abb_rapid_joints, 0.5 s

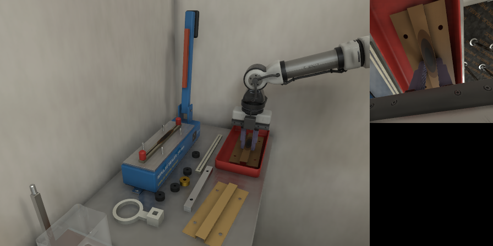R joints 76 97 -108 103 -87 72 93, 682 -222 24, 0 0 -100, -92 -39 1, 22. Torso joints 687. Base. Camera 345 405 428, 64 -64 -43, -71 -71 0
MoveAbsJ [75.8,97.1,-107.7,103.4,-87.0,71.6,93.0], vmax, fine, tool0;
g_MoveTo 21.9;
Set_torso [687.0];
Set_base [0.0,0.0,0.0];

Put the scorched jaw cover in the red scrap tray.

MoveAbsJ [75.4,96.5,-108.3,103.0,-87.7,71.1,93.2], vmax, fine, tool0;
g_MoveTo 36.9;
Set_base [0.0,-0.1,0.0];
